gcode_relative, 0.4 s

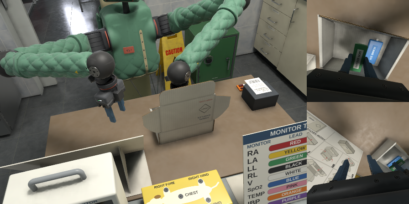R 808 -249 212, 8 5 -100, -69 72 -1, 55. L 790 9 96, 0 0 -100, 10 99 0, 33. Base. Camera 1475 -291 832, -72 20 -67, 34 94 -8

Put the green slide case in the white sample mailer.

T1 G91 G1 X-0.7 Y-0.1 Z0.5
T2 G91 G1 X0.3 Y-0.5 Z-19.0 A0.0 B0.0 C0.0 S24.2
M100 (base) -0.1 0.0 0.0
